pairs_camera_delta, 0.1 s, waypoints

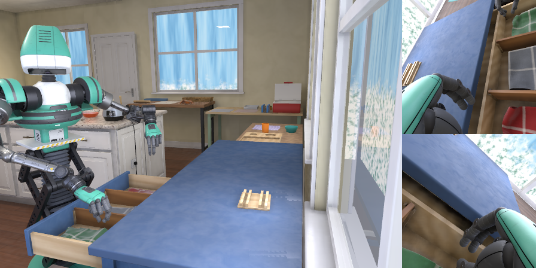R -368 314 1111, 22 97 11, 92 -16 -36, 16, tips 15 32 124, 24 63 126, 6 62 125, -10 40 66, -22 39 59. L -253 85 1500, 2 98 21, -31 -19 93, 48, tips 15 -15 124, 24 -78 125, 7 -78 126, -10 -40 66, -21 -39 59. Base. Camera 1329, -3 -98 -20

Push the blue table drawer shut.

R: position x=-13 y=-46 z=-4 rotation rx=+2.3 ry=-1.3 rz=+3.4 grip=+1 thumb thumb_x=+0 thumb_y=-1 thumb_z=+0 index index_x=+0 index_y=+0 index_z=-1 middle middle_x=+0 middle_y=+0 middle_z=+0 ring ring_x=+0 ring_y=+0 ring_z=+0 little little_x=+0 little_y=+0 little_z=+0 | L: position x=+1 y=+1 z=+0 rotation rx=+0.0 ry=-0.4 rz=-0.5 grip=+1 thumb thumb_x=+0 thumb_y=+0 thumb_z=+0 index index_x=+0 index_y=+0 index_z=+0 middle middle_x=+0 middle_y=-1 middle_z=+0 ring ring_x=+0 ring_y=+0 ring_z=-1 little little_x=+1 little_y=+0 little_z=+0 | base forward=+0 left=-1 turn_left=+0.0
